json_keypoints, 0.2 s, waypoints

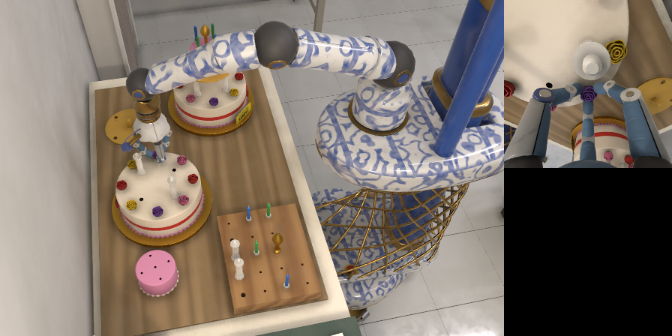R 652 -33 117, 1 0 -100, 25 -97 0, 21, tips 0 -18 146, 16 9 146, -16 10 146. Base. Camera 580 899 1217, -12 -60 -79, -98 19 0
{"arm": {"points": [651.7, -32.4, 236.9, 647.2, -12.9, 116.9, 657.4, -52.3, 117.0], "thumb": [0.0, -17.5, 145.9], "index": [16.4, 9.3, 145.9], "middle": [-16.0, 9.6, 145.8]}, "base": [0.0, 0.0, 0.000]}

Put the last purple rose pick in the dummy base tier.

{"arm": {"points": [651.9, -32.4, 237.4, 646.7, -10.5, 117.4, 658.1, -54.6, 117.5], "thumb": [0.0, -20.2, 146.2], "index": [18.6, 10.8, 146.4], "middle": [-18.1, 11.2, 146.3]}}
